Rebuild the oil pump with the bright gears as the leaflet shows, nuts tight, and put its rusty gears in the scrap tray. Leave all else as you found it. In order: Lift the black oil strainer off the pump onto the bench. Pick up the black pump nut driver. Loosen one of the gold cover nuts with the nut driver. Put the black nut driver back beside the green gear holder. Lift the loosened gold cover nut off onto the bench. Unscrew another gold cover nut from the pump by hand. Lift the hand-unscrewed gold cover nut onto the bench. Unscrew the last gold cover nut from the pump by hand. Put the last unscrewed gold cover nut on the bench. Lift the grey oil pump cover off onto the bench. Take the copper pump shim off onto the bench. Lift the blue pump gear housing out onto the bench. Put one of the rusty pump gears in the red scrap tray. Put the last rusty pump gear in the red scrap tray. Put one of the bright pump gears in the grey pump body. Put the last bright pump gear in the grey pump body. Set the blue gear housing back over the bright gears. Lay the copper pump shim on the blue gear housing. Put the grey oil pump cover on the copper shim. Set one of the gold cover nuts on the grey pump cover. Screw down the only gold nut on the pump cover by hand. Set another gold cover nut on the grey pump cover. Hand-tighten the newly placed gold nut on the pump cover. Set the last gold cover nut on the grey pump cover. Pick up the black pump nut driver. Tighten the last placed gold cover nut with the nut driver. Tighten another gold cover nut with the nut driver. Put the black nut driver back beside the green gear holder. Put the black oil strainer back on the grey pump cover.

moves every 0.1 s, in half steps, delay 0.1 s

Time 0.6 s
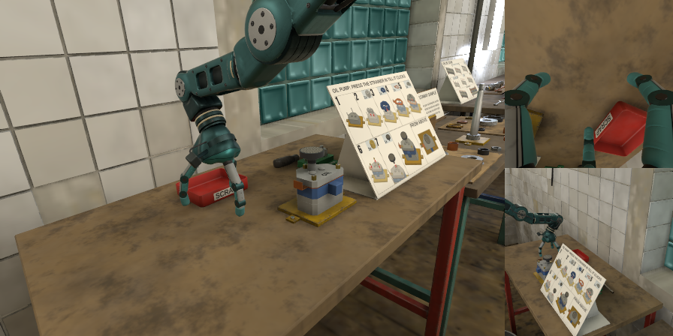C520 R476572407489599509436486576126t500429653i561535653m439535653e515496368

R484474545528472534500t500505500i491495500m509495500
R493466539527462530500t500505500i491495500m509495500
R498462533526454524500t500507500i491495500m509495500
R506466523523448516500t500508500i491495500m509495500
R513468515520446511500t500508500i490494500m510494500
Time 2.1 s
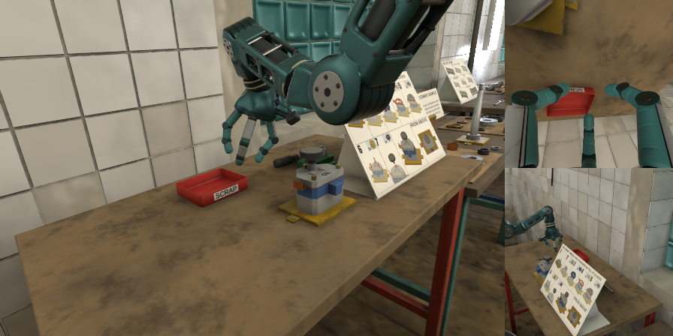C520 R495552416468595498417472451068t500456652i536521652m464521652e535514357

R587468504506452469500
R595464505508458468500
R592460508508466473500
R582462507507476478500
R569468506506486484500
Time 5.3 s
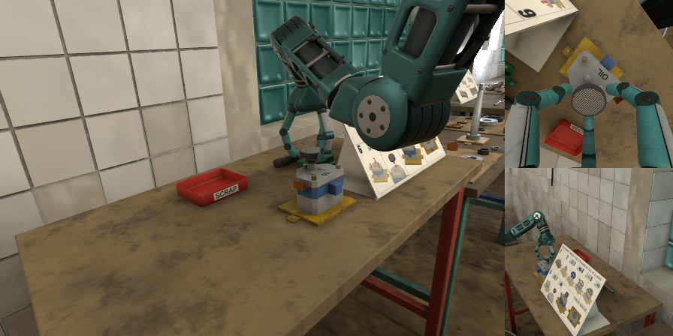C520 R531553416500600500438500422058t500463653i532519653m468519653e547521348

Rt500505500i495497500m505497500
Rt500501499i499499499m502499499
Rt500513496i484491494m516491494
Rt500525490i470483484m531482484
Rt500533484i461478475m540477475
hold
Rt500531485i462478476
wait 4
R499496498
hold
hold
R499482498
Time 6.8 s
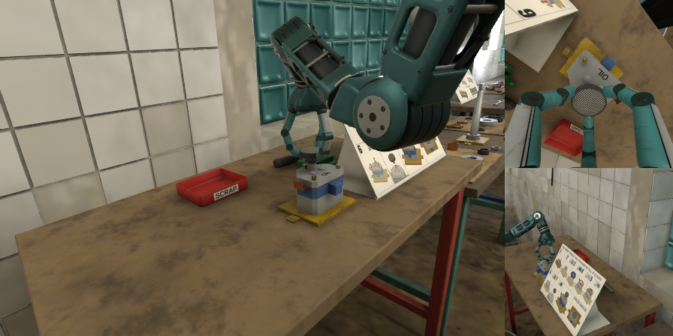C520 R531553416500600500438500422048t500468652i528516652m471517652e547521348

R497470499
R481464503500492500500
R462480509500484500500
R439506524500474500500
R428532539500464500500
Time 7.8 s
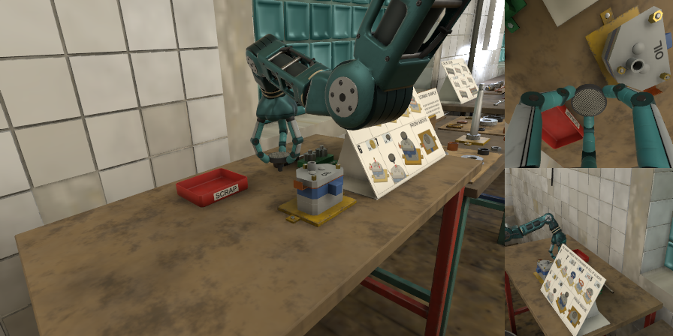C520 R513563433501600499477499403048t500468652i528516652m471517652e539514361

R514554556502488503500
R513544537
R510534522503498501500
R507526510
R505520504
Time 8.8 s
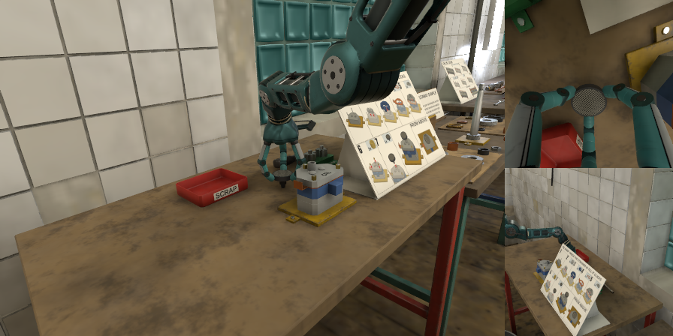C520 R516577445500600500485500401048t500468652i528516652m471517652e540510367

Ri462480476m539479475
Rt500523490i470484484m531483483
Rt500508497i489494496m511494496
Rt500499500i500500501m500500501
Rt500499500i501500500m499500500
Rt500499500i501501500m499501500
Rt500498500i501501499m499501499
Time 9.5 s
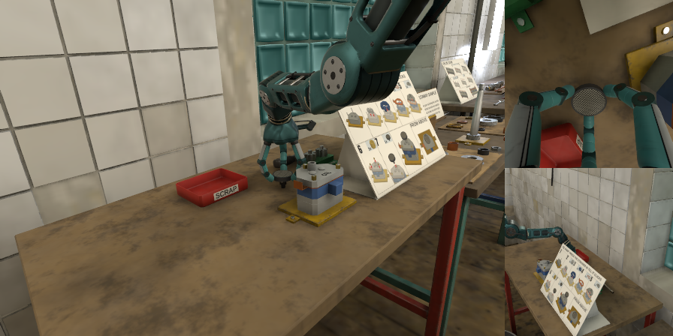C520 R516577445500600500485500401053t500466652i530517653m469518653e540510367

Rt500495500i505503500m496502500
Rt500491500i508504500m493504500
Rt500493500i506504500m494503500
hold
hold
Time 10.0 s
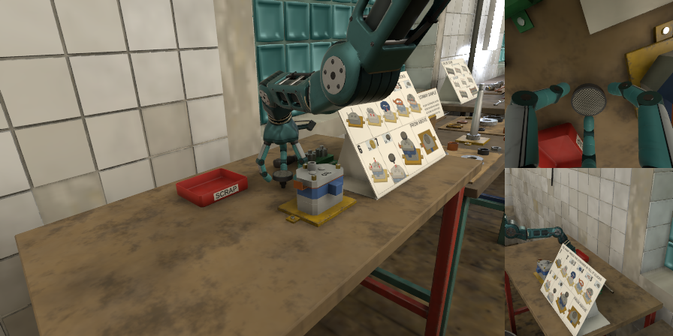C520 R516577445500600500485500401070t500457652i538522652m462522652e540510367

hold
hold
hold
R500502500
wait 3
R500490500t500499500i501500500
R500480500
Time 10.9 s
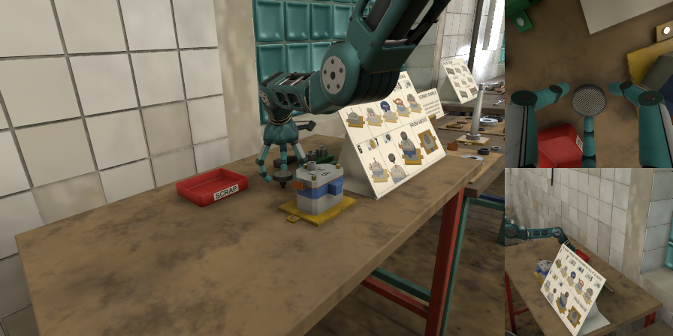C520 R516577445500600500485500401070t500457652i538522652m462522652e540510367

R500468500
R500460500
R500454500
R499454498
R500460500
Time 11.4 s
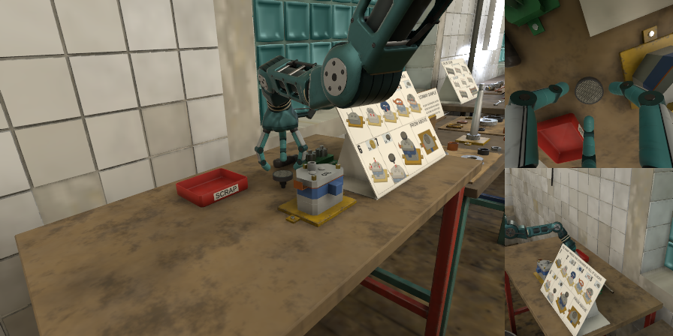C520 R516567445500600500485500401071t500456652i538522652m462522652e540510367

R500468500
R500478500
R500486500
hold
hold
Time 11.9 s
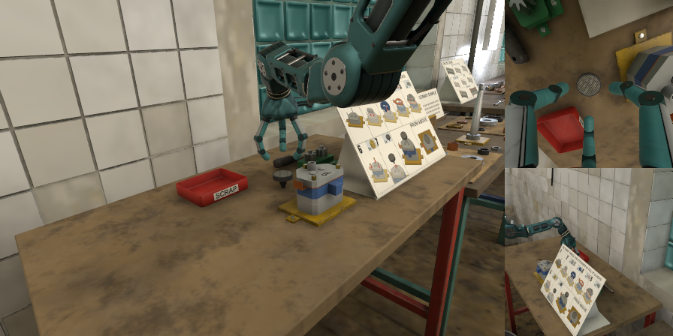C520 R516562445500600500485500401071t500456652i538522652m462522652e540510367

R500498500
hold
B501500500
B508500498
B521500496
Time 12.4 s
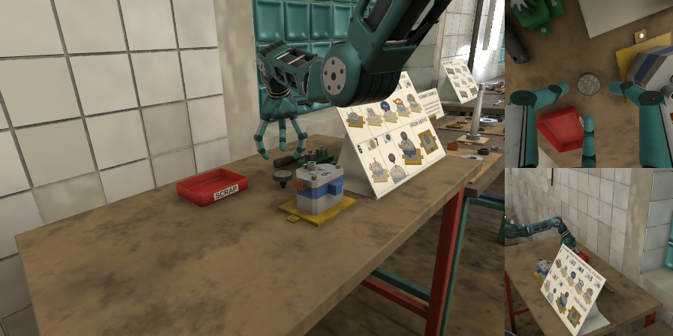C520 R516561445500600500485500401071t500456652i538522652m462522652e539510368

B536500493
B548500490
B558499488
R495506506 B563499487
B563499488
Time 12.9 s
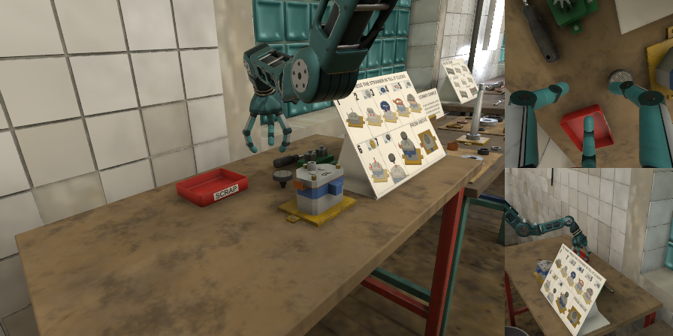C520 R506562467500600500481500402071t500456652i538522652m462522652e527510389

B558499489
B551500490
B539500493
B524500496
hold
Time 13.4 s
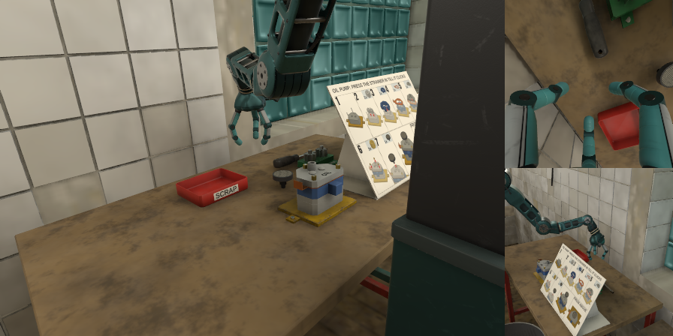C520 R496562488500600499478499402071t500456652i538522652m462522652e515510408

hold
hold
hold
hold
hold
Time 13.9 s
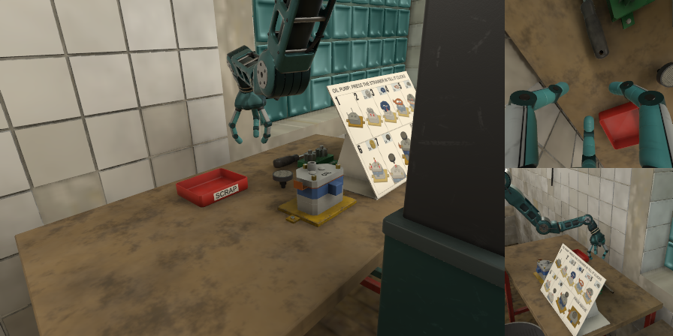C520 R497561487500600500478500402071t500456652i538522652m462522652e515510408

hold
hold
hold
R501500497
R500514500e500514500
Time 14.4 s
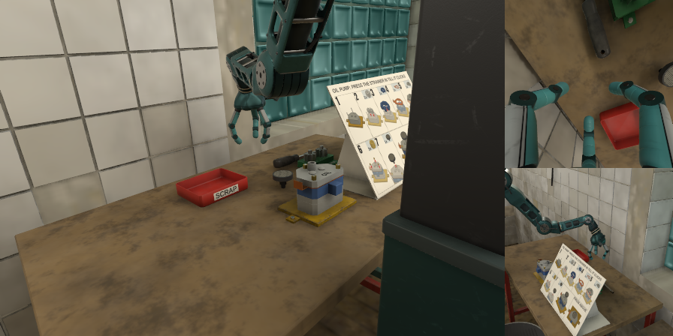C520 R497561487500600500478500402071t500456652i538522652m462522652e515510408

R498532501e500530500
R498546501e500542500
R500552500e500544500
R502550499e500544500
R502544499e500544500
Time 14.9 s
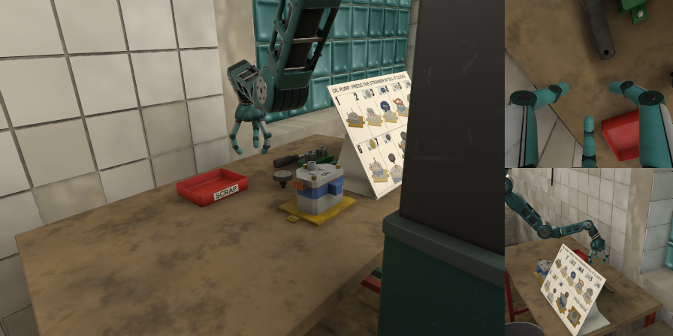C520 R497573487500600500478500402071t500456652i538522652m462522652e515519408

R500530500e500544500
hold
R498502501
hold
hold
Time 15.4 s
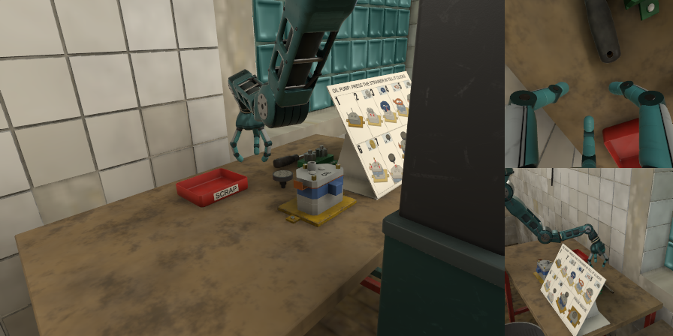C520 R496576488500600500478500402071t500456652i538522652m462522652e515525408

hold
R513498501500508500500
R526494502500518500500t500504500i494497499m506497499
R537492501500532500500t500502500i499499500m501499500
R540490502500542500500t500505500i494496499m507496499
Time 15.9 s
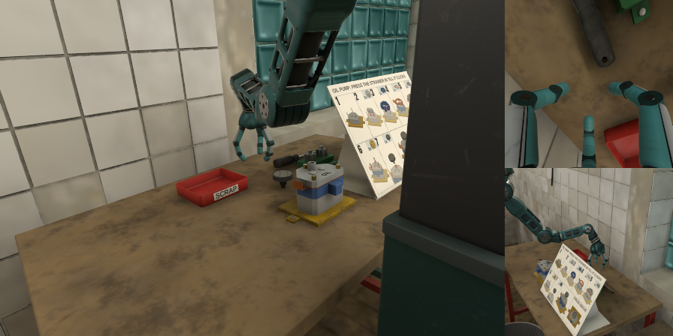C520 R501575488500600500467500406065t500458652i535520652m465520652e516525409

R541488504500552500500t500499501i501501501m498501501
R538488503499556498500m498501500
R534490504499560498500t500498500
R533492502499562498500
R534492504502562499500
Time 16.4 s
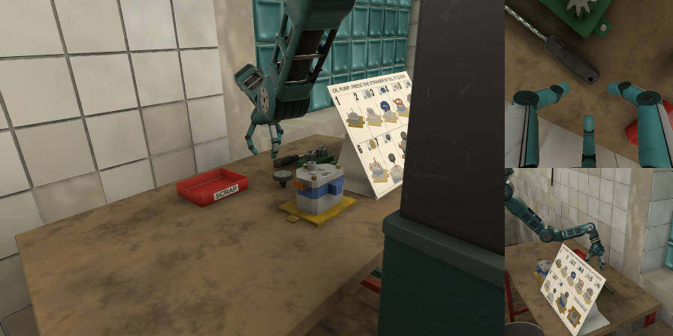C520 R510573488500600500426500433067t500458652i536521653m464521652e516521414

R536492502500560500500
R536492502499556498500
R537492501499550498500
R537498501499540498500
R534504501500532500500
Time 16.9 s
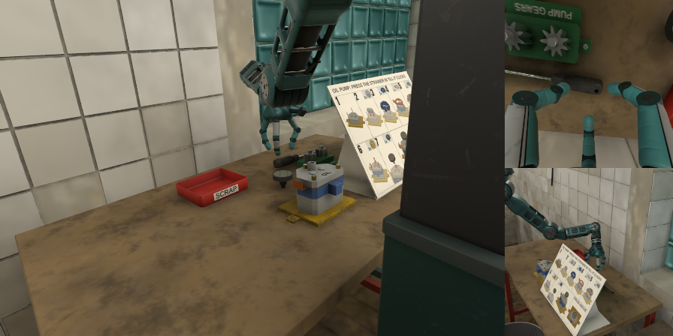C520 R520571489500600500403500474067t500458652i536521653m463521652e518516420

R523512501500520500500
R512518499
R503514501500502500500
R500508500
hold
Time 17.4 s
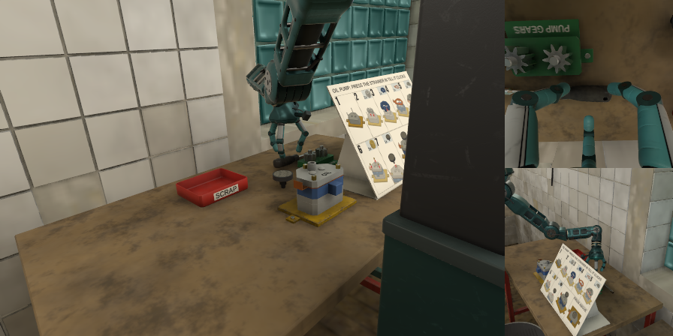C520 R523574489500600500401500484067t500458652i536521653m463521652e519515421

hold
hold
R499512496500502500500
R498526494
R498536494
R499536498t500503500i497498500m502499500
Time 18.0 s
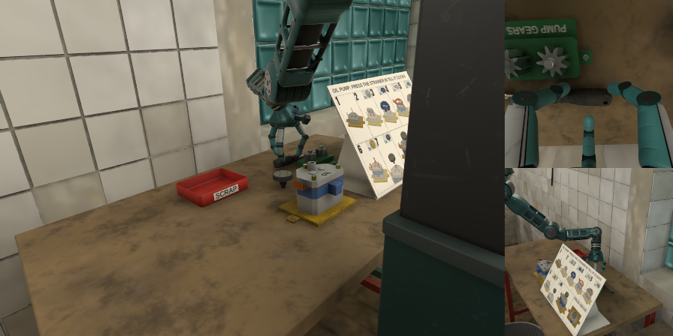C520 R523579488500600500401500484067t500458652i536521653m463521652e519515421

R500528500t500508500i492496500m507496500
R500518500t500512500i489494500m510494500
R500510500t500511500i494497500m510494500
Rt500505500i495497500m504498500
Rt500501500i499499500m501500500
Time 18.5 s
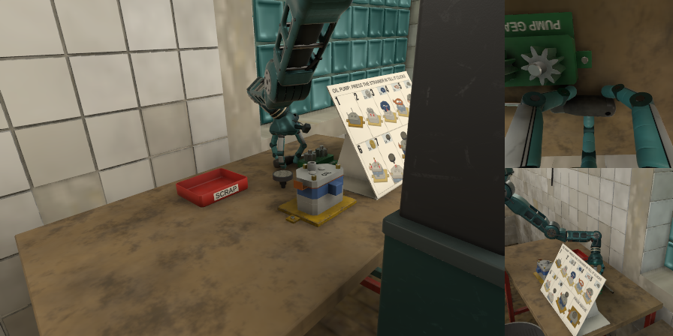C520 R523583488500600500401500484045t500471652i527516653m473516652e519514422

R500500500t500506498i489494496m509495497
Rt500520492i474485487m525485488
Rt500530485i464479476m536479477
Rt500528485m537479475
Rt500523488m539478473
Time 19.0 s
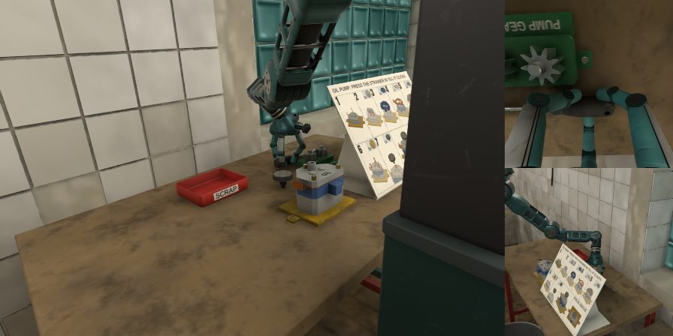C520 R523583488500600500401500484031t500480649i518510650m474515652e519514422

Rt500519490m538478475
Ri470484479
Ri470484479
Ri470485479
R500498500i469485479
R500486500i469485479
R500472500i469486479m538479474
R498464504503502501500i469486479m538479474
R494464509508504502500i469487479m538479474
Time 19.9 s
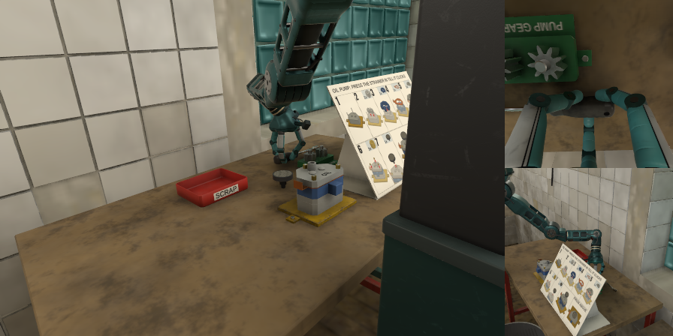C520 R522579488500600501401500485030t500480649i518510650m474515652e519515421

R482466517519506504500i469487479m539479474
R472468524531508506500t499518490i469488479m539479474
R462464526541512511500t499518490i469488479
R456456525547518516500i469488480m539479474
R455450523550522520500t499518491i469489480m539479474
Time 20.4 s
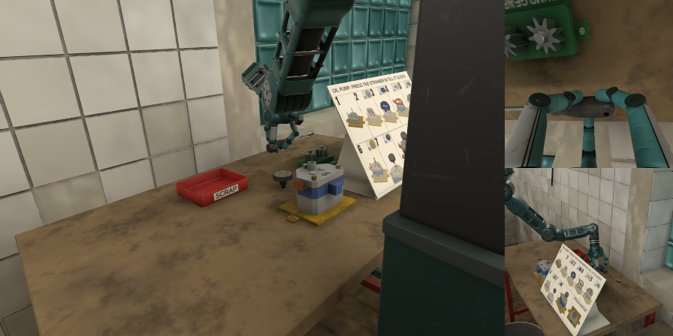C520 R515569495493596529400495494030t500481649i518510649m474515652e518522414

R457448522548526521500t499518491i469489480m539479473
R461448521545528523500t499518491i469489480m539479473
R466448521544530526500t499517491i468489480m539479473
R472448516542532527500t499517491i468490480m539479473
R477448513541532528500t499517491i468490480m539479473
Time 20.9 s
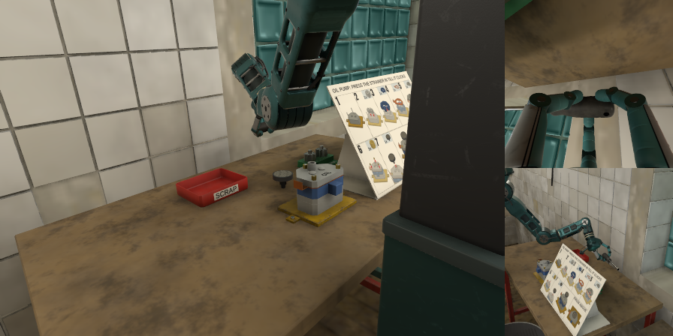C520 R505555501488574566404473513030t500481649i518510649m474515652e516527406

R481446511539532529500t499517491i468490480m539479472
R484444508539532532500t499517491i468491480m539479472
R488444503539534532500t499517491i468491480m539479472
R491446501537532533500t499516492i468491481m540479473
R496446498535532534500t499516492i468491481m540479472
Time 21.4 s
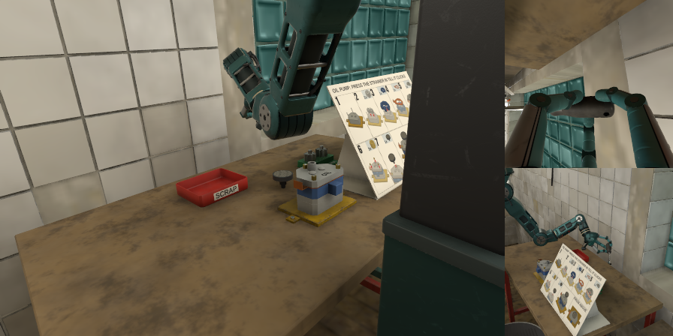C520 R502541504495545589422442524030t500481649i518510649m474515652e515530401

R498448494534532535500t499516492i468492481m540479472
R500450490532534536500t499516492i468492481m540479472
R503450486532532536500t499516492i468492481m540479472
R502454482531532539500t499516492i468492481m540479472
R504456478531532539500t499515492i468493481m540479471
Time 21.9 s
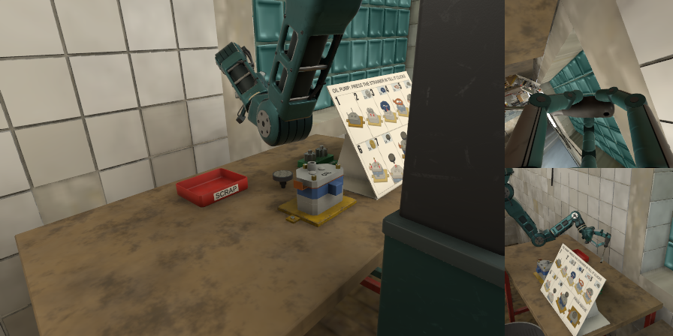C520 R502527501512519598453415522030t500480649i518510650m474515652e514532396

R505458475530530540500t499515492i468493481m540479471
R505460472528530541500t499515493i468493482m540479472
R502464467528528544500t499515493i468494482m540479472
R500468464528528544500t499515493i468494482m540479471
R496470459526526545500t499515493i468494482m540479471
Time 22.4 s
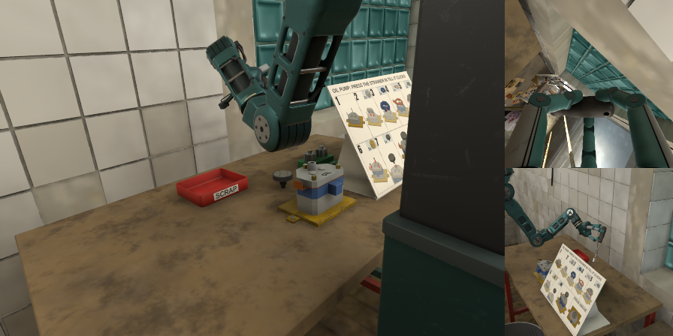C520 R504517493533503594492400506030t500480650i518510650m474515652e512533392

R492470457526524545500t499515493i468494482m540479471
R484472451524520546500t499514493i468495482m540479471
R477474448523518548500t499514493i468495482m540479471
R467476448520512547500t498514493i468495483m540479471
R459476450518506541500t498514493i468495482m540479470
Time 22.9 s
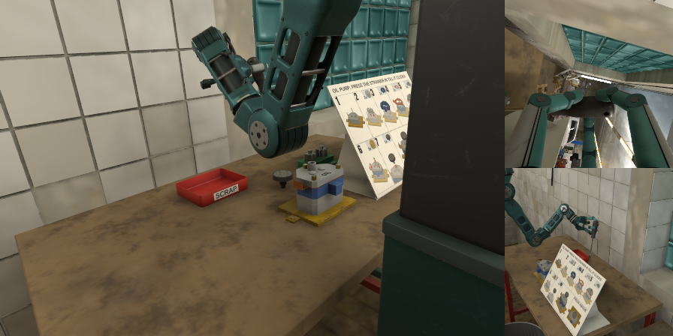C520 R499510481548502587533407484030t500480650i518510650m474515652e510534388

R458478456514502534500t498514493i468496482m540479470
R463482463510500525500t498514494i468496483m540479471
R473488475507498517500t498513494i468496483m540479471
R482492484505498511500t498513494i468497483m540479471
R491496494t498513493i468497483m540479470
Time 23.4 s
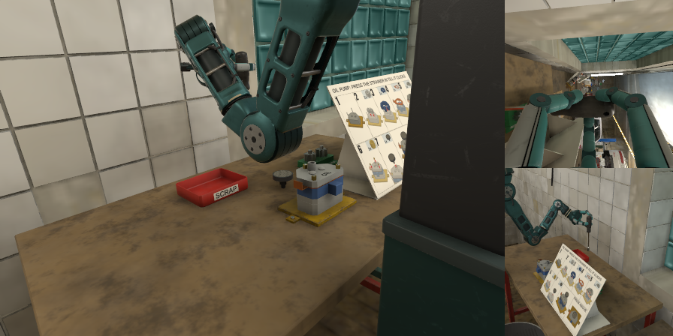C520 R491507472548505588552418476030t500480650i518510650m474515651e507535384

Rt498513493i468497483m540479470
Rt498513493i468497483m540479470
Rt498513494i469497483m540479470
Rt498513494i469497483m540479470
Rt498513494i469497483m541479470 B493500500
Rt498513494i469497483m541479470 B481500500
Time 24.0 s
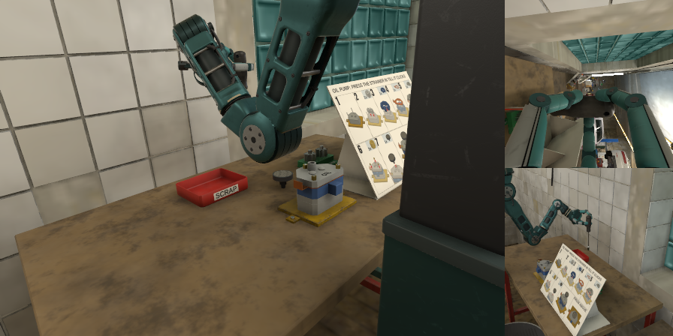C520 R490506472548505588552418476030t500480650i518510650m474515651e507535384

Rt498513494i469497484m541479470 B467500501
Rt498512494i469497484m541479470 B455500502
Rt498512494i469497484m541480470 B445500502
Rt498513494i469497484m541480470 B438500501
Rt498512494i469497484m541480470 B434500501
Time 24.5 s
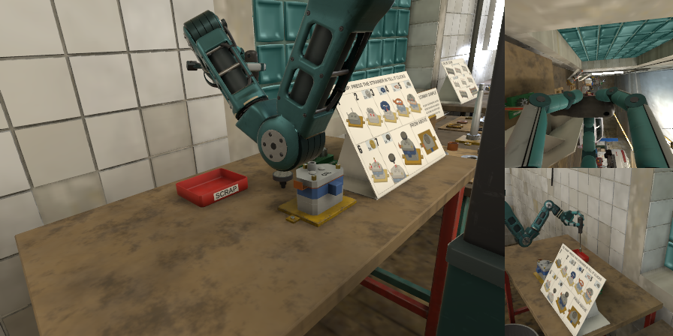C520 R502506455548505588552418476031t500480650i518510650m474515651e520535364

Rt498512494i469497484m541480470 B434500501
R500500500t498512494i469497484m541480470 B437500501
Rt498512494i469497484m541480470 B442500501
Rt498512494i469497484m541480470 B450500501
Rt498512495i469497484m541480470 B462500501
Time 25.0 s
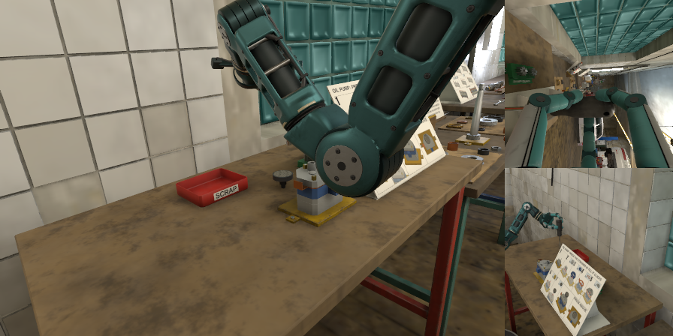C520 R520506428547505588552418476031t500480650i518510650m474515651e538535339

Rt498512495i469497484m541480470 B476500501
Rt498512495i469497484m541480470 B489500500
Rt498513494i469497484m541480470
Rt498513494i469497484m541480470
Rt498513494i469497484m541480469
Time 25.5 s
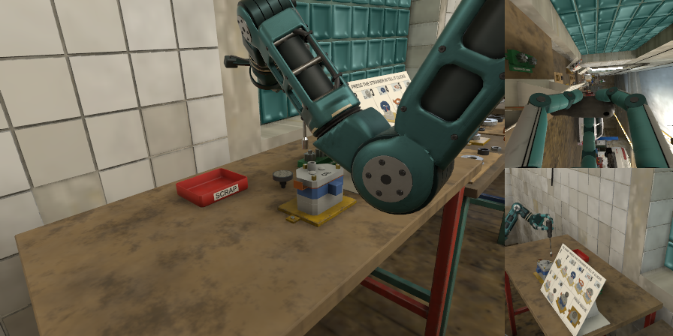C520 R524506421547505588552418476031t500480650i518510650m474515651e541535334

Rt498512494i469497484m541480469
Rt498512494i469497484m541480469
Rt498512494i469497484m541480470
Rt498512494i469497484m541480470
Rt498512494i469497484m541480470
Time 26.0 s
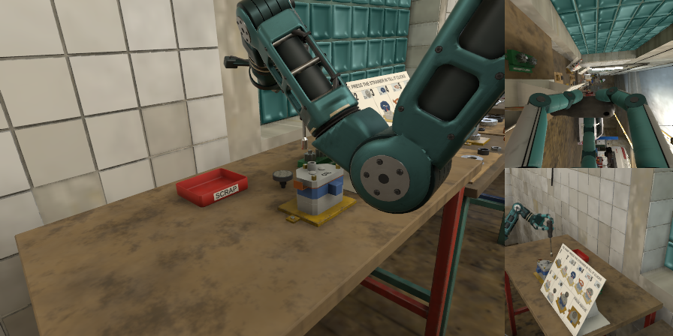C520 R525506421547505588552418476031t500480650i518510650m474515651e541535334

Rt498512494i469497484m541480469
Rt498512494i469497484m541480469
R504504495t498512494i469497484m541480469
R507512493t498512494i469497484m541480469
R508520494t498512494i469497484m541480469
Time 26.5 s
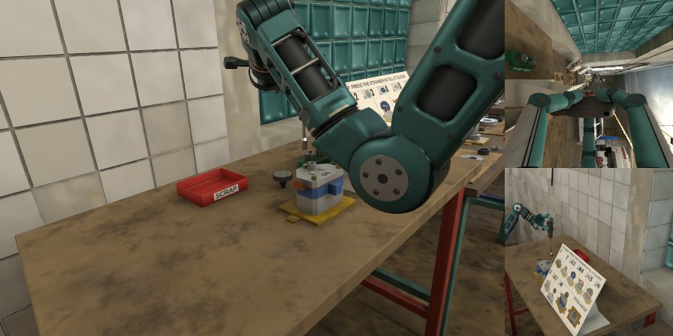C520 R525507421547505588552418476031t500480650i518510650m474515651e542535333

R505522497t498512494i469497484m541480469
R502516499t498512494i469497484m541480469
R500510500t498512494i469497484m541480469
R500504500t498512494i469497484m541480469
R500502500t498512495i469497485m541480470
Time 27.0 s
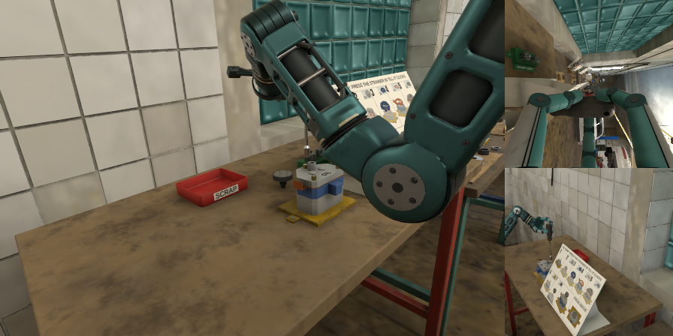C520 R526511421547505588552418476031t500480650i518510650m474515651e544536331

Rt498512495i469497485m541480470
Rt498512494i469497484m541480469
Rt498512495i469497484m541480470
Rt498512495i469497484m541480470
Rt498512495i469497484m541480470
R499500503498512501500t498512494i469497484m541480469
R499500506496534505500t498512494i469497484m541480469
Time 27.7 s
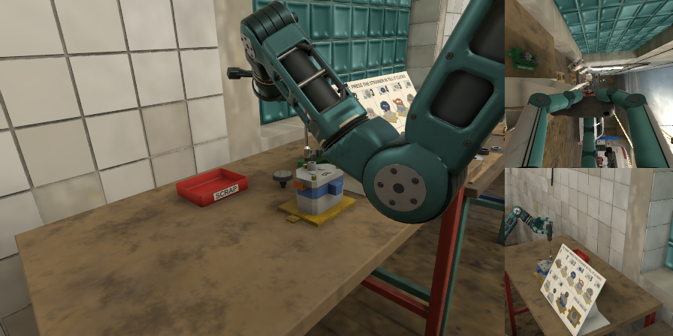C520 R526511421548505588552418476031t500480650i518510650m474515651e544536331

R497500509496552505500t498512494i469497484m541481469
R495500511499562503500t498512494i469497484m541481469
R497500509500566500500t498512495i469497484m541481470
R498498508500568500500t498512494i469497484m541481470
R503498508498568501500t498512494i469497484m541481470
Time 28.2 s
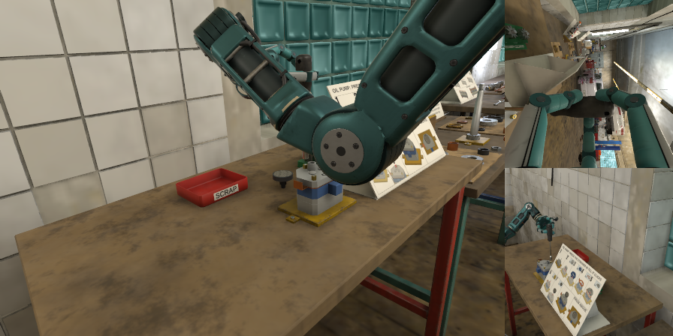C520 R526512422580507560539419457031t500480650i518510650m474515650e530526342

R504500509498566501500t498512494i469497484m541481470
R504500509500562500500t498512494i469497484m542481470
R503500508500554500500t498512494i469497484m542481470
R504500507501546502500t498512495i469497484m542481470
R506506501499528503500t498512495i469497484m542481470
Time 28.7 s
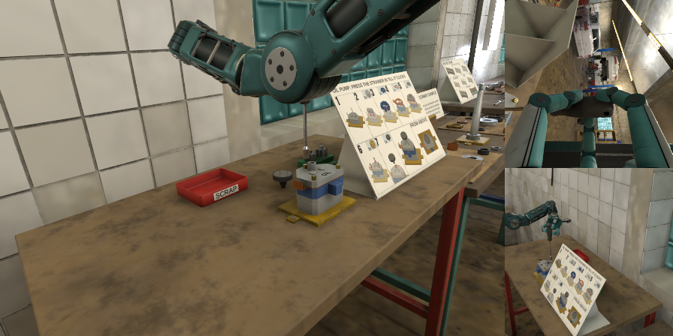C520 R527511423600507503507419442031t500480650i518510650m474515650e516498364

R503512498t498512495i469497484m542481470
R501516497t498512494i469496484m542481470
R499512498t498512494i469496484m542481470
R498508501t498512494i469496484m542481470
Rt498512494i469496484m542481470
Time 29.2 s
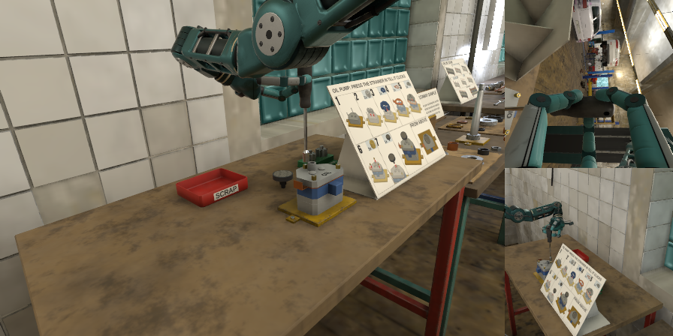C520 R528514422600508495503419442031t500480650i518510650m474515650e515495366

R501502502t498512494i469496484m542481470
Rt498512494i469496484m542481470
Rt498512494i469496484m542481470
Rt498512494i469496484m542481470
Rt498512494i469496484m542481470
Rt498512495i469496484m542481470
